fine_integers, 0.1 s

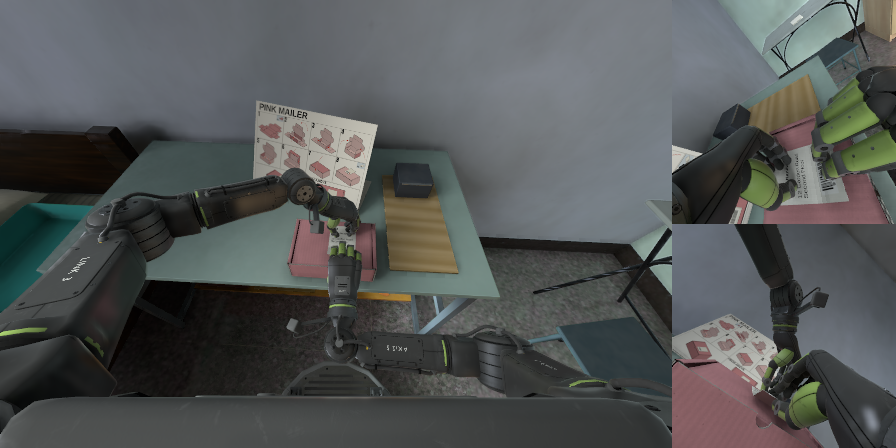R 417 -5 886, 86 -4 -51, 51 -2 86, 8, tips 15 34 124, 21 56 125, 5 57 123, -12 55 121, -27 55 109. L 493 -20 872, 1 1 -100, -27 96 1, 21, tips 15 -28 124, 21 -64 125, 4 -64 125, -12 -65 122, -28 -67 109. Base. Head 0 53. Camera 96 1 1433, 61 0 -80, 0 -100 0
41703,-500,88562,16134,15561,8799,797,1544,3355,12444,2089,5637,12525,456,5667,12325,-1233,5501,12092,-2715,5458,10942,49272,-1961,87176,-4197,31069,96,2068,1469,-2850,12408,2086,-6442,12518,450,-6392,12474,-1244,-6468,12196,-2807,-6680,10931,0,0,0,13,9183

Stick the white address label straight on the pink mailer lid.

41356,-473,88710,16127,15557,8789,2117,1499,2585,12399,2090,6287,12551,457,6152,12479,-1230,6273,12144,-2728,6495,10949,49078,-1758,86288,-4192,31102,226,1104,1569,-3898,12158,2086,-6199,12417,449,-6243,12474,-1246,-6463,12198,-2799,-6666,10929,2,-3,-2,16,9181
